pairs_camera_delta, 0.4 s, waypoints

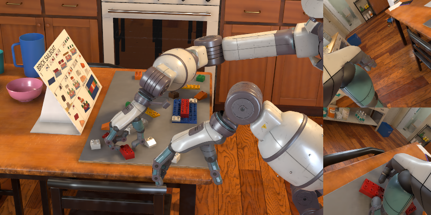R -123 141 1801, -1 89 45, -92 16 -36, 24, tips 24 28 133, 25 89 135, 9 54 93. L 67 173 1294, -1 89 45, 100 4 -5, 119, tips 21 13 152, 30 -130 154, 6 -130 154. Base. Camera 969, 1 -89 -45

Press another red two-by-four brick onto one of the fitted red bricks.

R: position x=+0 y=+10 z=+5 rotation rx=+0.0 ry=+0.0 rz=+0.0 grip=+1 thumb thumb_x=+0 thumb_y=-1 thumb_z=-1 index index_x=+0 index_y=+0 index_z=+0 middle middle_x=+0 middle_y=+1 middle_z=+0 | L: position x=+0 y=+0 z=+0 | base forward=+0 left=+0 turn_left=+0.0
